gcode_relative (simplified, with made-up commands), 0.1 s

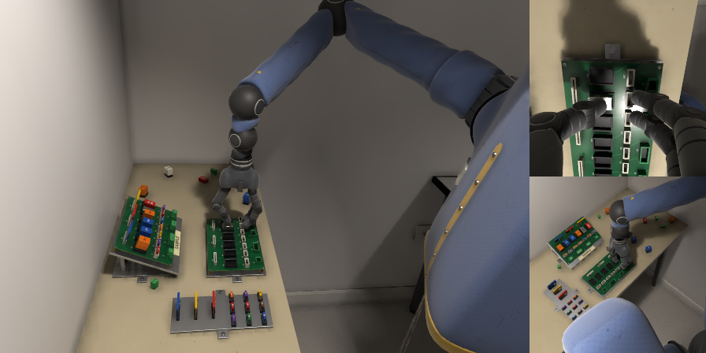R 673 -203 57, 3 1 -100, -91 -42 -3, 32, tips 0 -27 176, 15 27 178, -15 28 178. Base. Camera 312 745 748, 25 -84 -47, -94 -32 7

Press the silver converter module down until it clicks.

G91 G1 X0.7 Y0.1 Z6.5 A0.0 B0.0 C0.0 S37.6
